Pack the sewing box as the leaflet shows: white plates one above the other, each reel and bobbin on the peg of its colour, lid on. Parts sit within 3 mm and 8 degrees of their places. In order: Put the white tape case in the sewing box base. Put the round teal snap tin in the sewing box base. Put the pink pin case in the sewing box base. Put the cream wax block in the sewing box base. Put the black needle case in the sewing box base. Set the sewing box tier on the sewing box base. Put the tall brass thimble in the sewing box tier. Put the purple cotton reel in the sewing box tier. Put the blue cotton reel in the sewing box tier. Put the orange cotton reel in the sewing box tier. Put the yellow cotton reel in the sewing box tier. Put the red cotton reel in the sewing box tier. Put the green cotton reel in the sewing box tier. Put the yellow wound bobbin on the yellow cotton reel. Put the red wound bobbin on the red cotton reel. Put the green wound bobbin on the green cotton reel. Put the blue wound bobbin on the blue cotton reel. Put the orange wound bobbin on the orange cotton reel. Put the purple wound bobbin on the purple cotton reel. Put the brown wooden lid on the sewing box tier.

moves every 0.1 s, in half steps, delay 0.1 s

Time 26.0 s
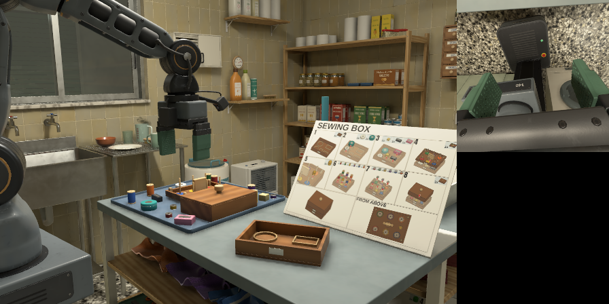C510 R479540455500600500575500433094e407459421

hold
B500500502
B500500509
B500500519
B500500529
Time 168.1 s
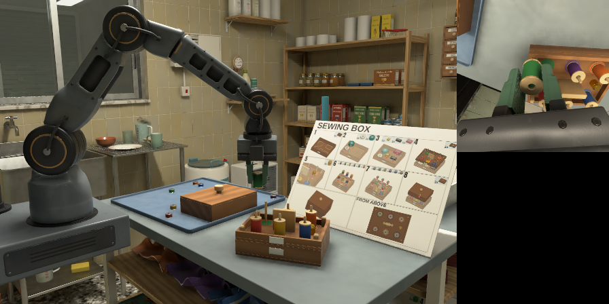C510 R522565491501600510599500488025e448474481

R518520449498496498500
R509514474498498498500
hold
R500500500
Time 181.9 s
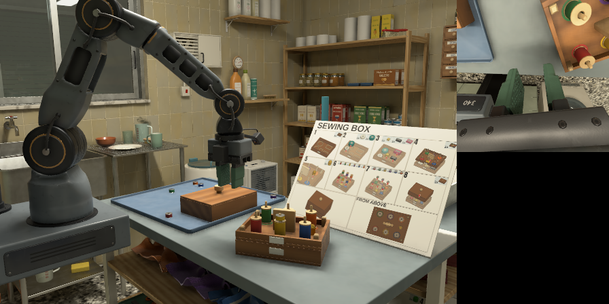C510 R498565490501600500582499442037e430464482

R418500575
R418502575
R419502572500498500500
R418506575
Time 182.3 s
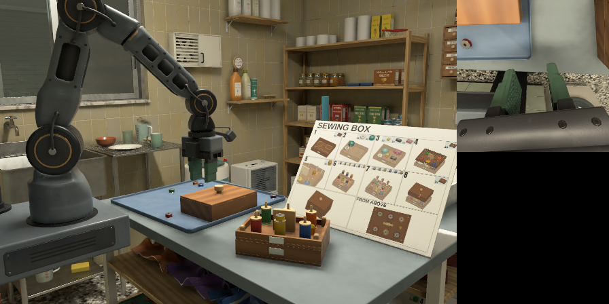C510 R481565506501600500582499442037e419461484

R418512575
R421522572
R425536569
R437558559502498502500
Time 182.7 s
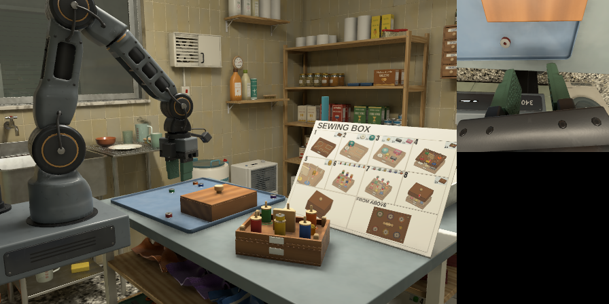C510 R464569521501600499582499443037e414460486

R452574545
R474574524
R490562508
R498536500
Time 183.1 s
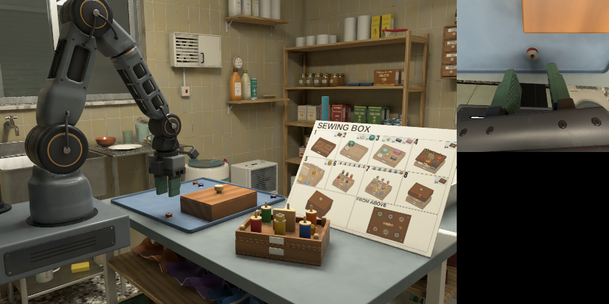C510 R457584527500600500582500443037e422464496

R500512500
hold
hold
R502514500
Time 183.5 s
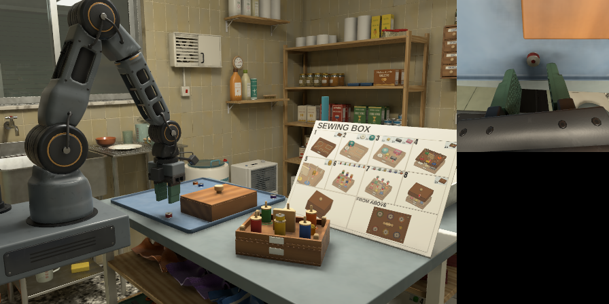C510 R457586527500600500582500443037e423464497

R502528500
R500540500
R500544500
R500540500
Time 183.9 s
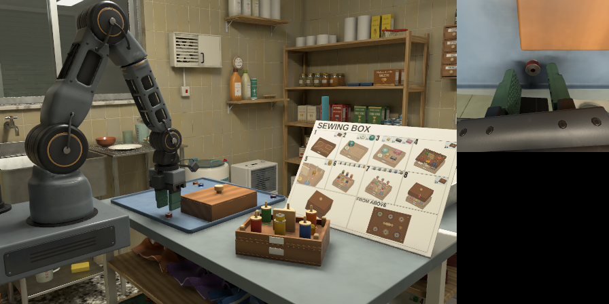C510 R458593527500600500582500443037e429468502

R500530500
R500516500
hold
hold
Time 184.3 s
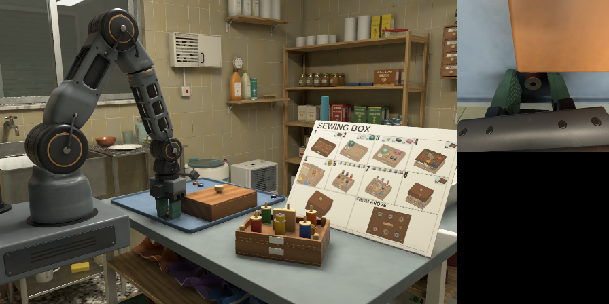C510 R458598527500600500582500443037e432470505

R500500500500498500480
hold
hold
hold
hold
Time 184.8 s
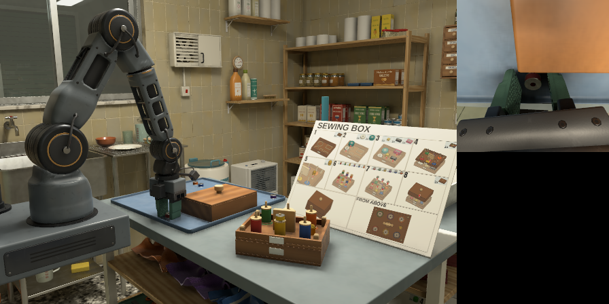C510 R458598527500600500583500444029e432470505

hold
hold
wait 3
R500478500
R502452498
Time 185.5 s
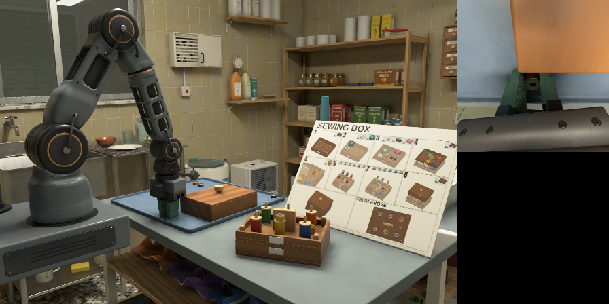C510 R458597527500600500583500444020e431469504

R508426490500502500500
R520412479
R535414464
R551426450
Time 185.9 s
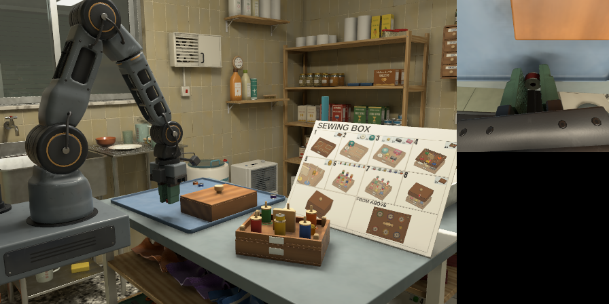C510 R461581524500600501583500443020e420462491

R563446440498502500500
R569462430
R574476425
R577488422
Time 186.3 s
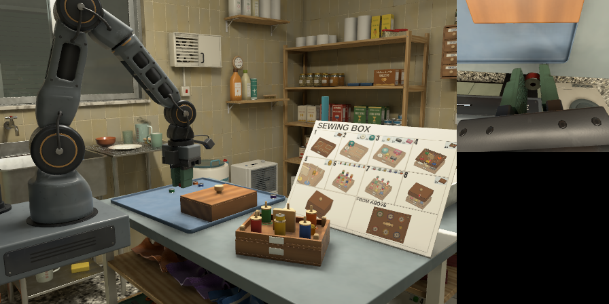C510 R474570511500600501582500443020e419461485

R579496422
R577500422500502498500
R575500422
R577500420
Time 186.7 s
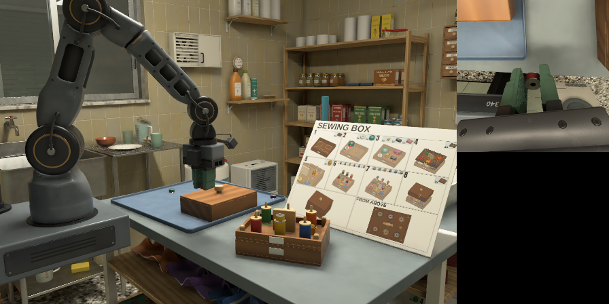C510 R490569494500600501581500442020e428464482

R577502422
R579502422498502500500
R577502422
R572504425
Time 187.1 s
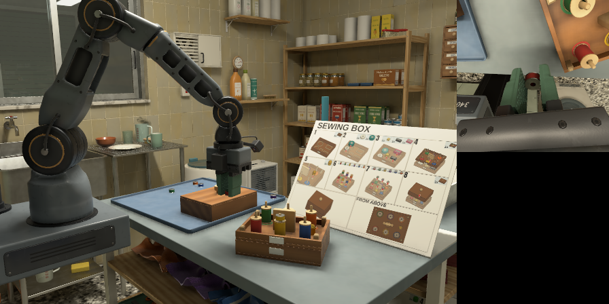C510 R506569478500600501581500441020e440469477

R557514441500500498500
R540522459
R522516479
hold
